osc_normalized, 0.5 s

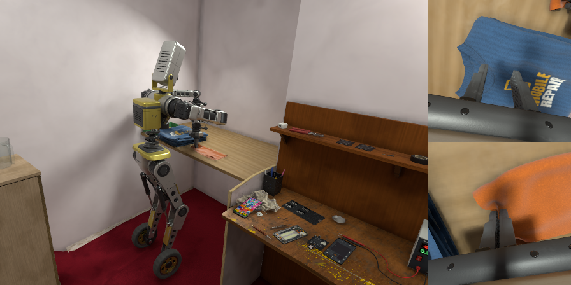R 352 50 839, 1 -4 -100, 13 -99 4, 3. L 473 216 999, 4 -6 -100, -99 -11 -3, 36. Base. Camera -729 -1417 1492, 62 72 -32, 77 -63 6

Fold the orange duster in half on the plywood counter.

[0.001, -0.045, 0.144, 0.088, 0.006, 0.003, 0.92, 0.000, 0.000, 0.000, 0.000, 0.000, 0.000, 0.34, 0.000, 0.000, 0.000]
